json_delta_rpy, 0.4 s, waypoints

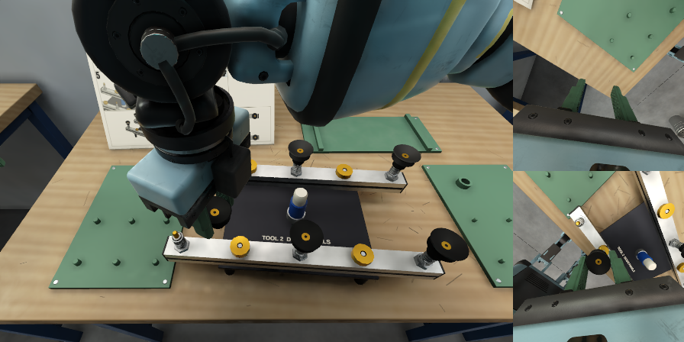R 349 50 1028, -1 -1 -100, 90 -44 0, 37. L 418 389 1017, 0 0 -100, -93 -37 0, 46. Base. Head 0 50. Camera 200 0 1282, 65 0 -76, 0 -100 0

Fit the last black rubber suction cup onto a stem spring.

{"right": {"position": {"x": 0.8, "y": 62.0, "z": -16.9}, "rotation": {"roll": 0.7, "pitch": -0.4, "yaw": 0.2}, "grip": 0.33}, "left": {"position": {"x": 0.1, "y": 0.2, "z": -0.3}, "rotation": {"roll": -0.4, "pitch": -0.2, "yaw": -0.1}}, "base": {"forward": 0.0, "left": 0.6, "turn_left": 0.0}, "head": {"pan": 0.1, "tilt": 0.4}}
